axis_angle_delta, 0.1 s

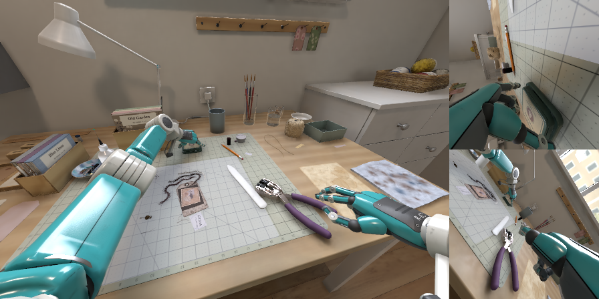R 359 -39 105, 20 27 -94, 57 75 34, 12, tips 38 54 55, 15 76 79, 3 76 82, -6 21 47, -11 21 50. L 504 412 24, 41 43 -80, -70 72 2, 56, tips 10 12 80, 15 -81 77, 4 -29 49, -7 -27 44, -14 -26 40. Camera 152 47 329, 71 43 -55, 52 -86 0

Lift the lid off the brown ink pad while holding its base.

right position: 0.0 0.0 0.0; gripper: 1.2; thumb: -0.1 0.0 0.0; index: 0.0 0.1 0.0; middle: 0.0 0.0 0.0; ring: 0.0 0.0 0.2; little: 0.1 0.0 -0.3
left position: -0.1 0.0 -0.7; rotation: 0.72 0.64 0.27 0.1; gripper: 5.7; thumb: 0.0 0.0 0.0; index: 0.0 0.0 0.0; middle: 0.0 0.0 0.0; ring: 0.0 0.0 0.0; little: 0.0 0.0 0.0
